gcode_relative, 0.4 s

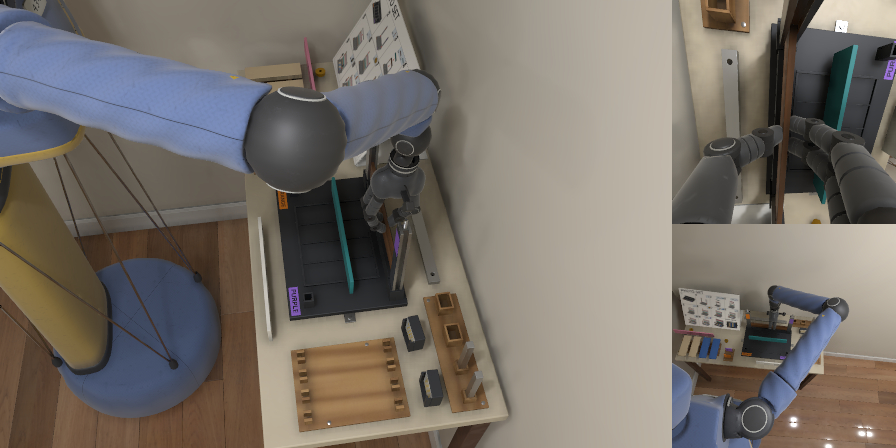R 746 -323 969, -10 1 -99, -99 8 10, 1, tips 0 -11 176, 15 13 178, -15 13 177. Base. Camera 455 -1075 2066, 13 57 -81, 97 -22 0

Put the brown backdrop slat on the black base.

G91 G1 X0.4 Y0.2 Z-0.4 A0.0 B0.0 C0.0 S0.0
M100 (thumb) 0.0 -29.1 16.0
M100 (index) 0.0 24.1 10.3
M100 (middle) 0.0 23.5 10.6
